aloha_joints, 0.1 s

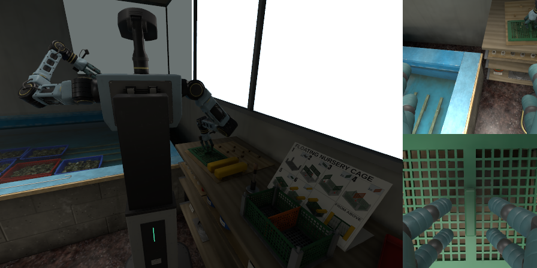R joints -7 45 -10 101 -151 85 3, 381 -416 74, 5 -22 -97, -97 -23 1, 35, tips 18 -25 131, 19 26 131, -19 26 131, -19 -26 131. L joints 64 65 -21 95 -67 91 -131, 493 275 589, 37 -71 -60, -93 -33 -17, 112, tips 19 66 131, 19 -66 131, -19 -66 131, -19 66 131. Torso joints 891. Base. Camera -813 -35 641, 91 -25 -34, -26 -97 2
[1.125, 1.127, -0.372, 1.664, -1.171, 1.588, -2.284, 1.00, 0.019, 0.066, 0.131, 0.019, -0.066, 0.131, -0.019, -0.066, 0.131, -0.019, 0.066, 0.131, -0.120, 0.784, -0.173, 1.764, -2.628, 1.485, 0.050, 0.31, 0.018, -0.025, 0.131, 0.019, 0.026, 0.131, -0.019, 0.026, 0.131, -0.019, -0.026, 0.131, 0.891, 0.000, 0.000, 0.000]

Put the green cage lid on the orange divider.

[1.127, 1.126, -0.373, 1.663, -1.171, 1.589, -2.284, 1.00, 0.019, 0.066, 0.131, 0.019, -0.066, 0.131, -0.019, -0.066, 0.131, -0.019, 0.066, 0.131, -0.095, 0.791, -0.243, 1.693, -2.627, 1.411, 0.070, 0.23, 0.018, -0.020, 0.131, 0.019, 0.021, 0.131, -0.019, 0.021, 0.131, -0.019, -0.022, 0.131, 0.891, 0.000, 0.000, 0.000]
